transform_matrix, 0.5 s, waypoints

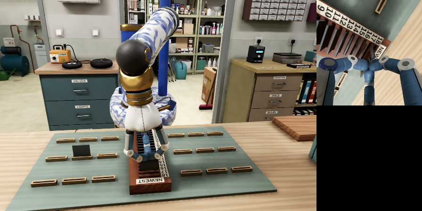R 619 -2 89, 7 13 -99, 100 -3 7, 2, tips 0 -11 132, 7 4 133, -7 4 132. Base. Camera 1072 -52 414, -92 15 -37, 15 99 2
matrix: 0.025 0.997 0.072 0.619 0.991 -0.034 0.126 -0.002 0.128 0.068 -0.989 0.089; gripper: 0.002; thumb: 0.000 -0.011 0.132; index: 0.007 0.004 0.133; middle: -0.007 0.004 0.132
base: 0.000 0.000 0.000

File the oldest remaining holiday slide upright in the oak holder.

matrix: 0.032 0.997 0.071 0.619 0.998 -0.036 0.059 -0.002 0.061 0.069 -0.996 0.071; gripper: 0.000; thumb: 0.000 -0.004 0.128; index: -0.003 -0.002 0.126; middle: 0.002 -0.001 0.126
